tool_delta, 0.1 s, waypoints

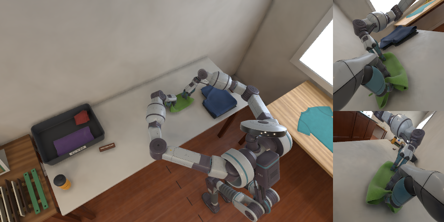R 310 1508 1140, -12 99 -8, -82 -14 -56, 6, tips 21 43 152, 30 68 155, 6 72 153. L 171 1506 1039, 11 99 8, -82 13 -56, 3, tips 21 -43 153, 29 -67 155, 6 -66 154. Base. Camera 1546, 7 84 54, 100 -8 0

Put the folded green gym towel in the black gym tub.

R500502481499500500495t503524491i499481492m501494497 L500498482502500500497t503476491i500518492m501507497 B500500500
